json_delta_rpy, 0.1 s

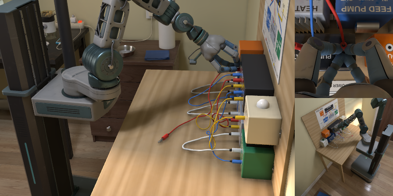R 646 141 984, 78 8 -63, 37 74 56, 6, tips 0 -17 153, 14 0 153, 0 9 150, -8 0 150. Base. Camera 676 -1212 1551, -24 85 -47, 97 25 -5

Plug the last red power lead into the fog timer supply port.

{"arm": {"grip": 0.00}}
